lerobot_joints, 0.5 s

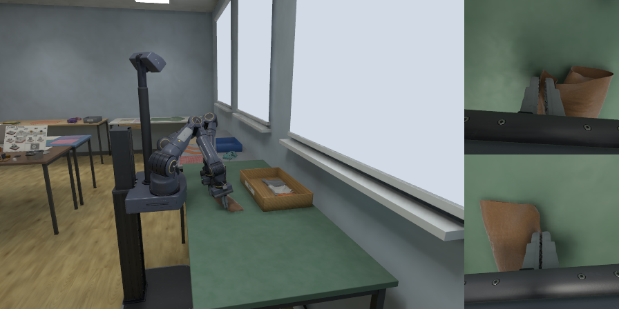R joints -57 80 -69 128 -78 -48 1, 383 -163 22, 20 4 -98, -95 -22 -20, 2. L joints 4 62 34 123 -87 51 23, 333 45 13, 4 2 -100, 97 22 5, 8. Torso joints 595. Base. Camera 144 -1588 688, 19 95 -25, 98 -19 0
{"right_j1.pos": -57.3, "right_j2.pos": 80.5, "right_j3.pos": -69.3, "right_j4.pos": 128.4, "right_j5.pos": -77.5, "right_j6.pos": -47.7, "right_j7.pos": 0.6, "right_grip.pos": 2, "left_j1.pos": 3.9, "left_j2.pos": 61.8, "left_j3.pos": 34.4, "left_j4.pos": 122.6, "left_j5.pos": -86.5, "left_j6.pos": 51.0, "left_j7.pos": 23.4, "left_grip.pos": 7, "t1.pos": 594.9, "forward.pos": 0.0, "left.pos": 0.0, "turn_left.pos": 0.0}

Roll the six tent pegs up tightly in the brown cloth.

{"right_j1.pos": -57.3, "right_j2.pos": 80.5, "right_j3.pos": -69.3, "right_j4.pos": 128.4, "right_j5.pos": -77.6, "right_j6.pos": -47.7, "right_j7.pos": 0.7, "right_grip.pos": 0, "left_j1.pos": 4.4, "left_j2.pos": 61.9, "left_j3.pos": 34.1, "left_j4.pos": 122.0, "left_j5.pos": -86.5, "left_j6.pos": 50.7, "left_j7.pos": 22.3, "left_grip.pos": 4, "t1.pos": 594.7, "forward.pos": 0.0, "left.pos": 0.1, "turn_left.pos": 0.0}
